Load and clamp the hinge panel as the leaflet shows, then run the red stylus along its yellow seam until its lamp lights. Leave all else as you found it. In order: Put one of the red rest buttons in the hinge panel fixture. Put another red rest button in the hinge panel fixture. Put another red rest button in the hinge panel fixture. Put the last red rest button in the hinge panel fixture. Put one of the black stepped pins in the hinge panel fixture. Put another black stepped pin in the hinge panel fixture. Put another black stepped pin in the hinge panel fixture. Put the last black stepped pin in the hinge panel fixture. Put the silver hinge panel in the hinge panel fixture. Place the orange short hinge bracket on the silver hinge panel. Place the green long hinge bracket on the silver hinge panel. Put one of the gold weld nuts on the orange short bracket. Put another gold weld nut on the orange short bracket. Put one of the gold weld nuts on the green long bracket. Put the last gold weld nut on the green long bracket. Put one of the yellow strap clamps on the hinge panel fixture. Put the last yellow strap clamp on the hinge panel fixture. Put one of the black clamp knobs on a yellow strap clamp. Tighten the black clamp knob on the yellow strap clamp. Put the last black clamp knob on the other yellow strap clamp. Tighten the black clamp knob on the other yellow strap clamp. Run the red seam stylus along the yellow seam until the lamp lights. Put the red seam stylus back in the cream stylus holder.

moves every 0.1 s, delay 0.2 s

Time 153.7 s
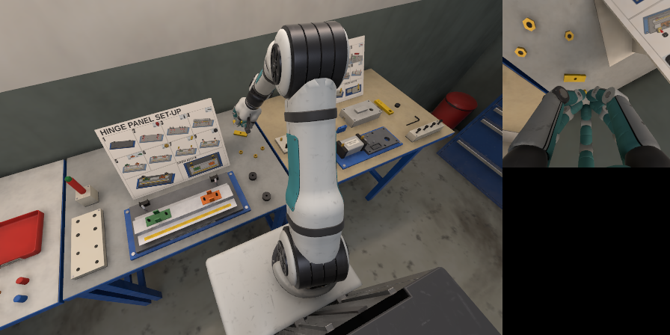C555 R488670431468590531450457575013t500485647i513496646m508511647r491511647l487496646e521547334 E477555

R503512534504497502500
R502512534505497502500
R501511534505497501500
R500511534504497501500
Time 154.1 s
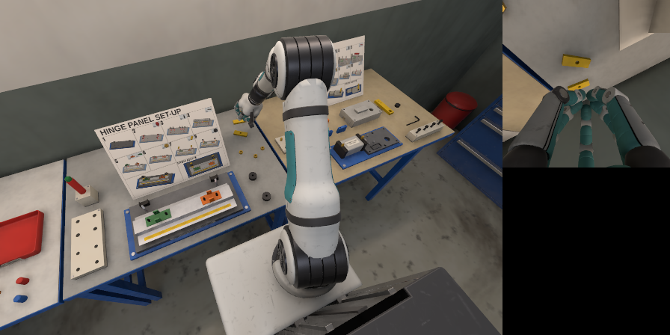C555 R489675446465587534448451570013t500485647i514496647m508511647r491512647l486496647e522556344 E477555

R499512533504498501500
R499512534504498501500
R498511535505497501500
R497511535505497501500
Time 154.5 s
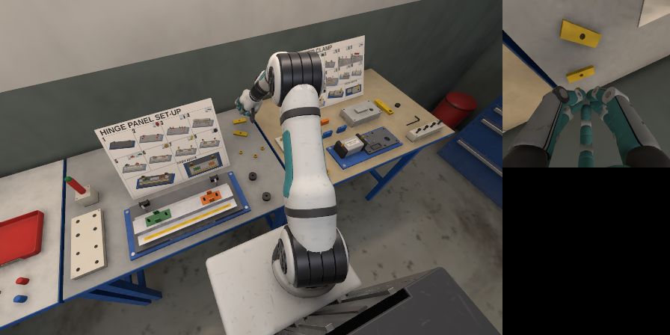C555 R488681461462585537445447565013t500485647i514496647m508511647r491512647l486496647e522568353 E477555

R497510530504498501500
R497508524503498501500
R498505517503499501500
R498503512502499501500
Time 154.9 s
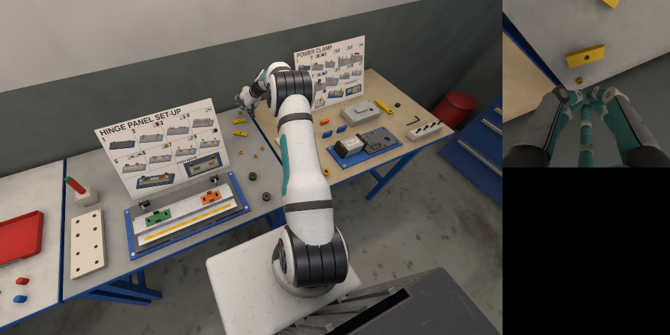C555 R487686476460582540444443560013t500485647i514496647m508511647r491512647l486496647e522583361 E477555

R499501506
hold
hold
hold
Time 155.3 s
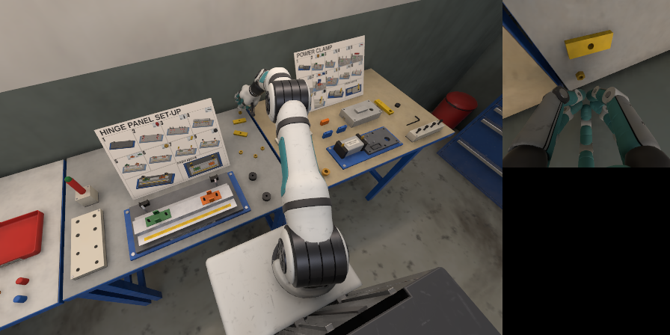C555 R486687480458581541443442558013t500485647i514496647m508511647r491512647l486496647e522590364 E477555

hold
hold
R499499499
hold
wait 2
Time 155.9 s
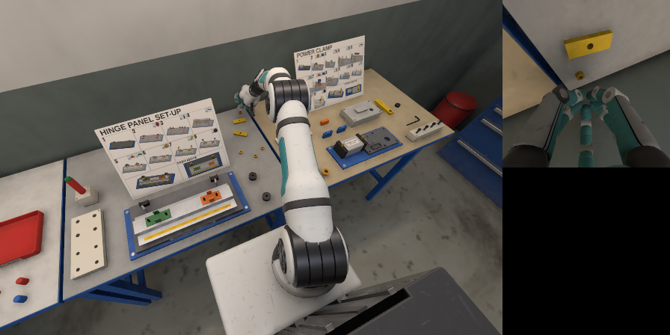C555 R486687480458581541443441558013t500485647i514496647m508511647r491512647l486496647e522590364 E477555

R498503500
R495509501
R492514503501501500500
R492515504
R494514503
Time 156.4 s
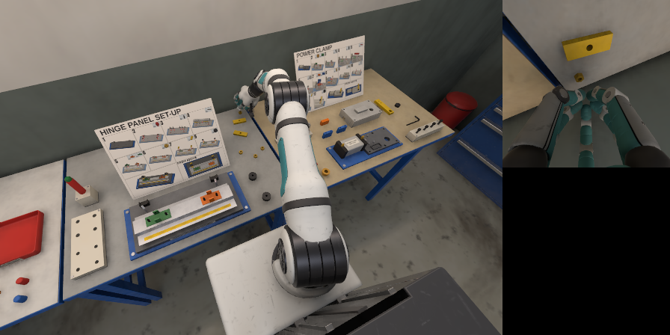C555 R485689481458581541443442558013t500485647i514496647m508511647r491512647l486496647e521592364 E477555

R497512501
R499508500
R500505499
Rt500499500
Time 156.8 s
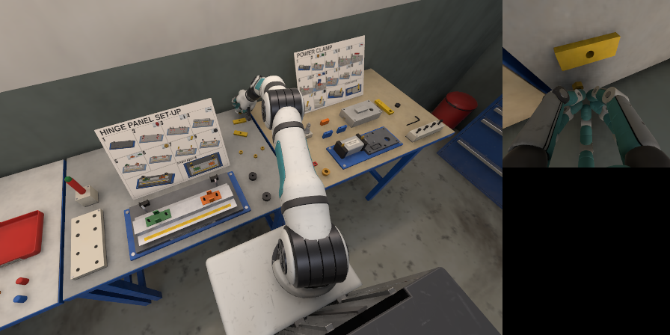C555 R482696482459581542444441558013t500485647i514496647m508511647r491512647l486496647e519598366 E477555

R499501498
R494501494t500497501
R488500489
R483500486t500496502
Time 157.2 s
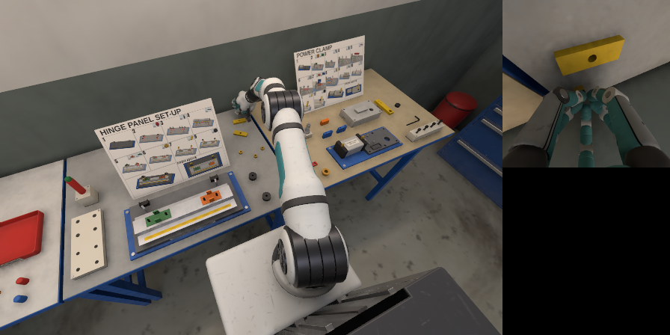C555 R482697483459581542444441558012t500487645i514496647m508511647r491512647l486496647e519599366 E477555

R480500484t500495502
R479500484
R479500483t500494503
R482500481
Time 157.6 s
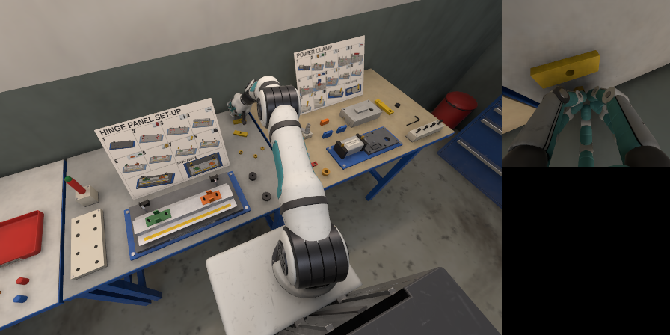C555 R475697478459581542444441558012t500487645i514496647m508511647r491512647l486496647e516594364 E477555

R485500479t500494503
R488500477
R491501475t500493503
R495501473
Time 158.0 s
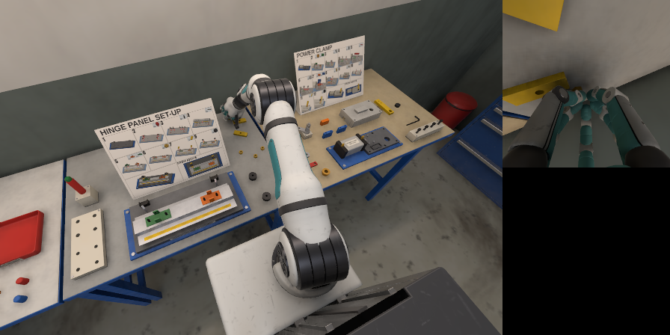C555 R468697470459581542444441558012t500487646i514496647m508511647r491512647l486496647e512588362 E477555

R498501473t500493504
R501501473
R502501473t500493504
R504501473t500492504
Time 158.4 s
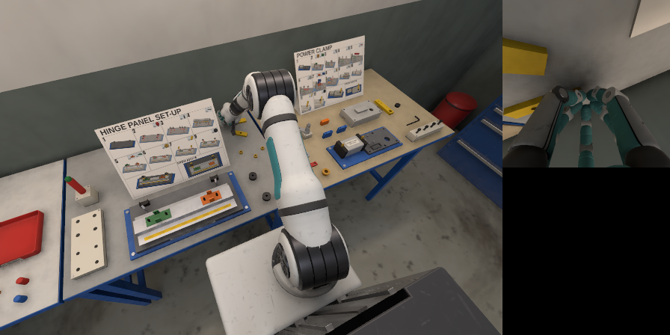C555 R465697460459581543444441558012t500486646i514496647m508511647r491512647l486496647e510580358 E477555

R506499474t500500499
R509499474t500503498
R510499475t500504498
R511499476t500503499
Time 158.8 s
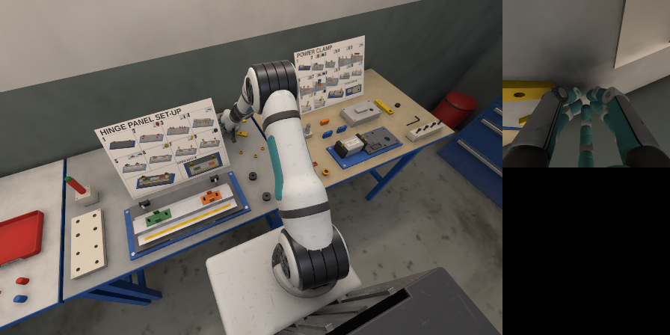C555 R466697449459581542444441558016t500480649i514496647m508511647r491512647l486496647e510573354 E477555

R511499476
R512499477
R514499478
R518499481
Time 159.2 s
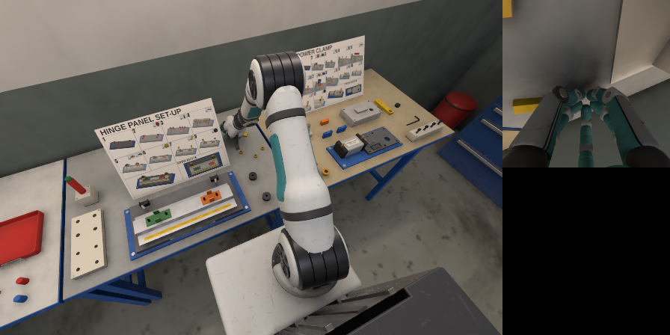C555 R471697439459581542444441558013t500485647i514496647m508511647r491512647l486496647e512567351 E477555

R521500484
R523500490
R525500494
R526499496
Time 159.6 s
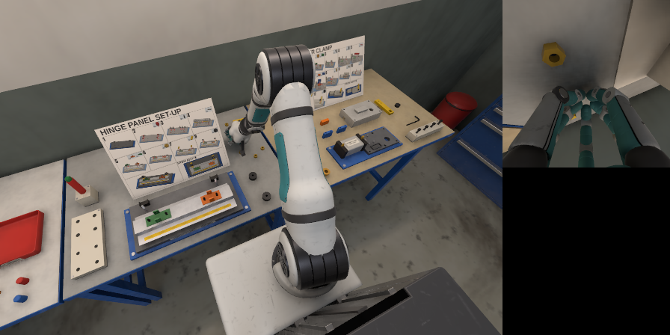C555 R478697431459581542444441558013t500485647i514496647m508511647r491512647l486496647e516562348 E477555

R526499498
R523499499
R519500499
R511499500
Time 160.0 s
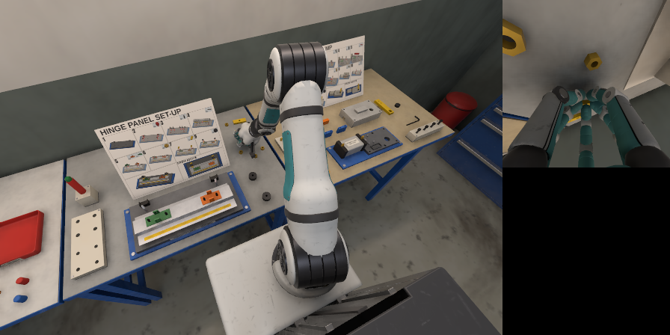C555 R488697429459581542444441558013t500485647i514496647m508511647r491512647l486496647e521561348 E477555

R504498499
R500493499
R499487496500500499500
R496485488498500497500
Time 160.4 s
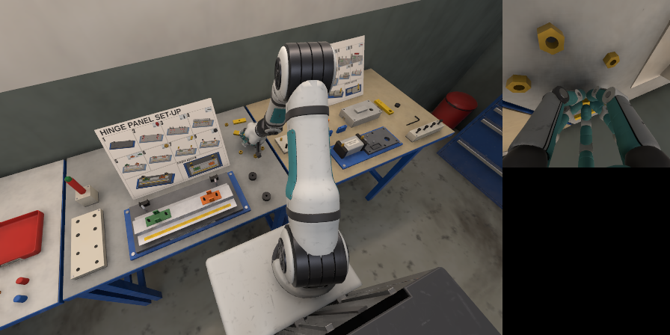C555 R493697429459581542444441558013t500485647i514496647m508511647r491512647l486496647e524561348 E477555

R493485479495500495500
R490486474494500494500
R490486474494500494500
R491488477494500495500
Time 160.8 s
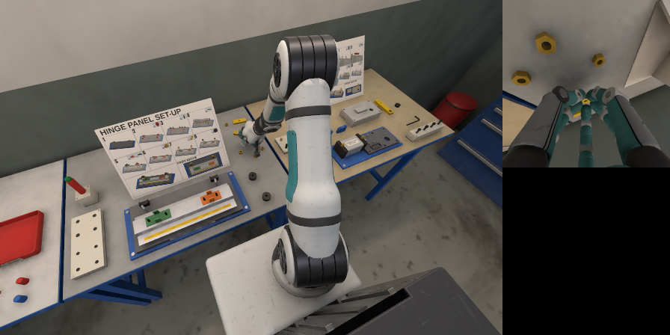C555 R492692425462584539441445560013t500485647i514496647m508511647r491512647l486496647e522555343 E477555

R494491482495500496500
R497496490497500497500
hold
hold
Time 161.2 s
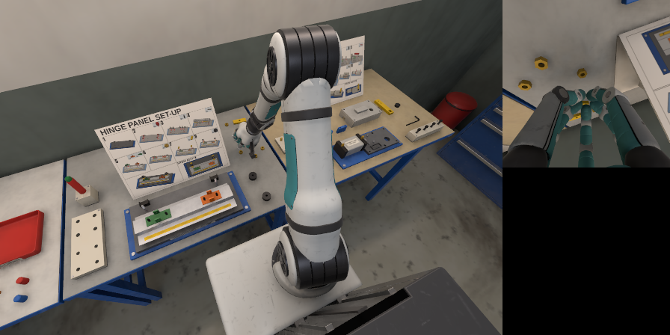C555 R488687415469589533438455564013t500485647i514496647m508511647r491512647l486496647e519549336 E477555

hold
hold
R501499499
R500502499
R498507500
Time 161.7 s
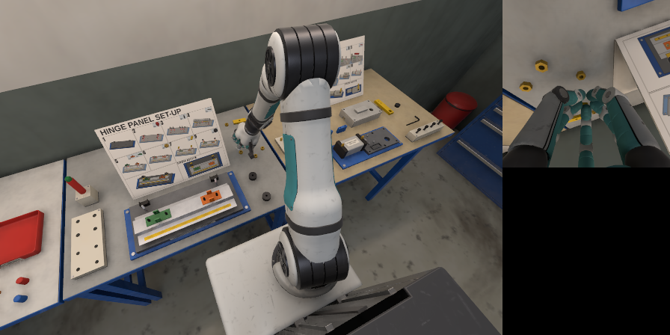C555 R488687415470590532437456564013t500485647i514496647m508511647r491512647l486496647e519548335 E477555

R496512500500500501500
R494516501
R495517501
R497514500
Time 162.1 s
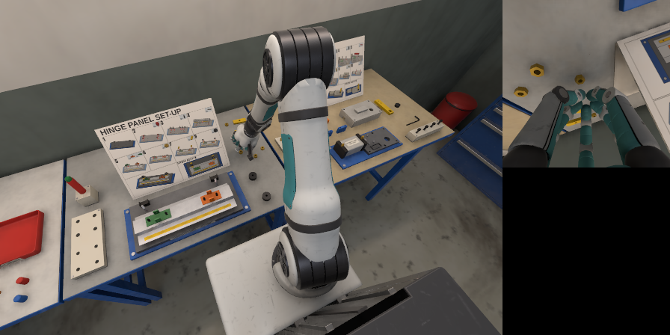C555 R486691415469590531437456564013t500485647i514496647m508511647r491512647l486496647e518550338 E477555

R499510499
R500507499
R500504499
hold
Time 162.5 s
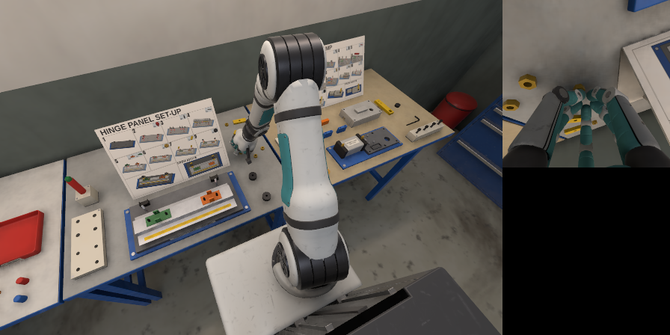C555 R485697415469590531437456564013t500486647i514496647m508511647r491512647l486496647e516554341 E477555

R502501499t500497501
R507501498t500496502
R511500496t500495502
R514500494t500494503
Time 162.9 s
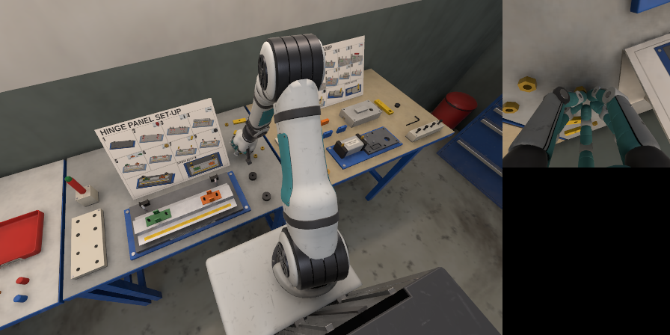C555 R485698415469590532437456564011t500489645i514496647m508511647r491512647l486496647e516555342 E477555

R514500495t500493503
R513500495
R510500496t500493504
Rt500493504
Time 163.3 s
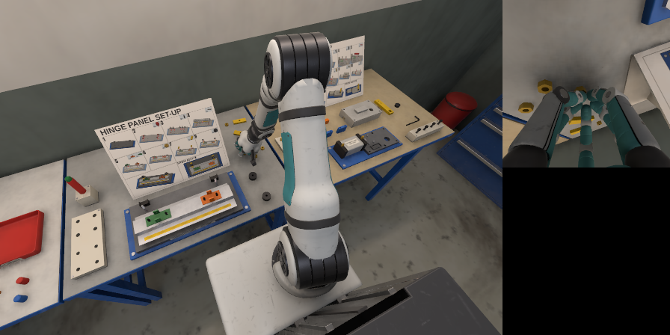C555 R490698413469590532437456564011t500488645i514496647m508511647r491512647l486496647e519554342 E477555

R502497499t500492504
R501490499
R500482501t500493503
R498474504t500499500
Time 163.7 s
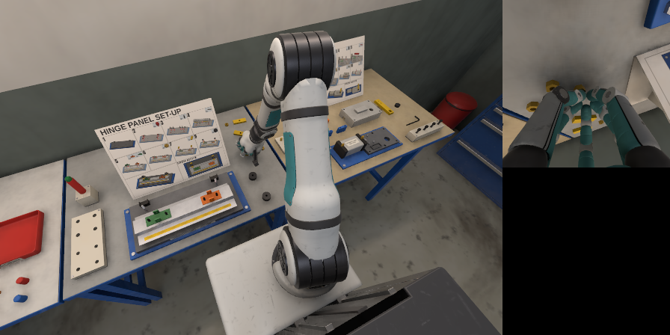C555 R492697413469590532437456564014t500484647i514496647m508511647r491512647l486496647e520553341 E477555

R494476513t500504498
R488484525t500505498
R483494534499500499500
R480498538t500502499
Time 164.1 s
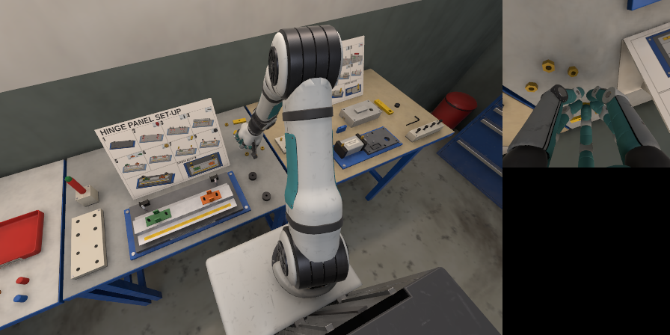C555 R490687417469590532437456564015t500482648i514496647m508511647r491512647l486496647e520549337 E477555

R480499539
R481499539500500500500
R480499539
R480499540500500499500
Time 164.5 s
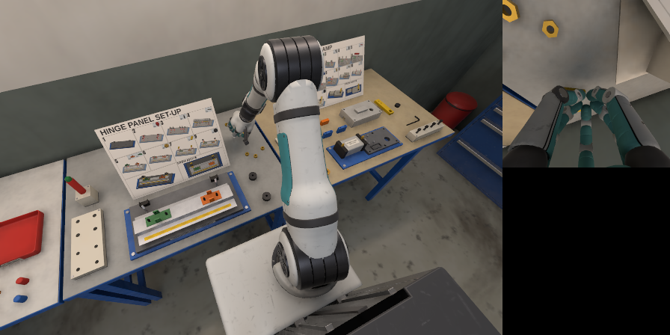C555 R481687433470590530437457565013t500485647i514496647m508511647r491512647l486496647e516556343 E477555

R480499539499500499500
R481499539
R483499533
R488498523
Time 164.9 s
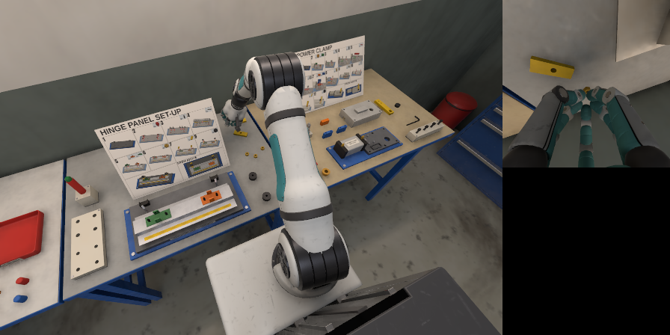C555 R472687450471591529436459565013t500485647i514496647m508511647r491512647l486496647e512568351 E477555

R494498513
R498498505
hold
hold
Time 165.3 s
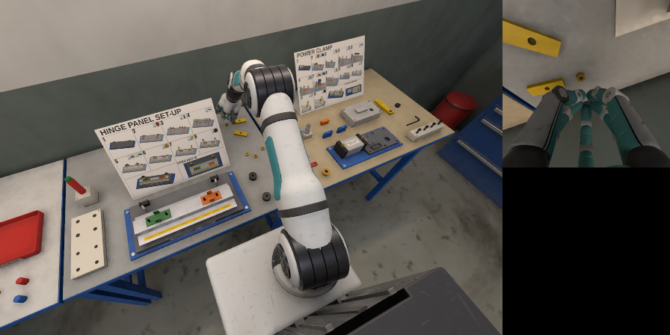C555 R468687459471591529436459565013t500485647i514496647m508511647r491512647l486496647e509577356 E477555

hold
hold
hold
R502499500
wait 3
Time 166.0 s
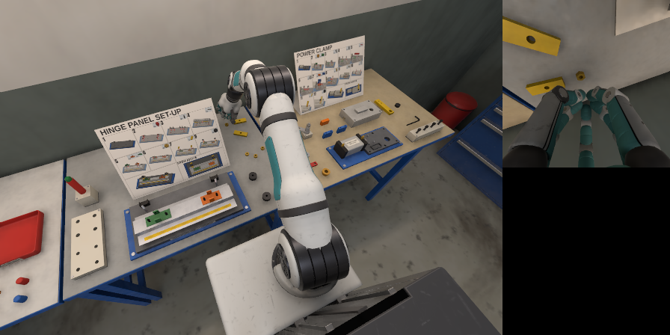C555 R468687460471591529436459565013t500485647i514496647m508511647r491512647l486496647e509578356 E477555

R499505499
R497511499
R494516500
R494517501
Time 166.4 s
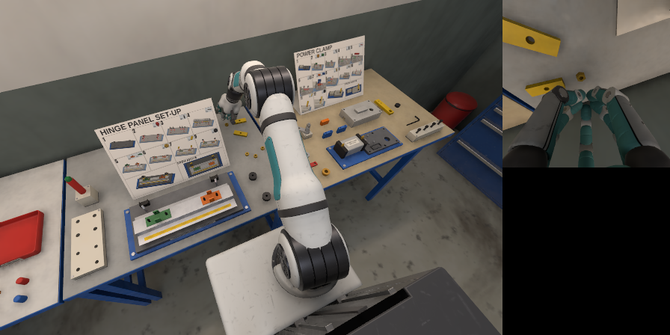C555 R467689460471591529436459565013t500485647i514496647m508511647r491512647l486496647e509578357 E477555

R496515500500500499500
R498512499
R499508500
R501507499
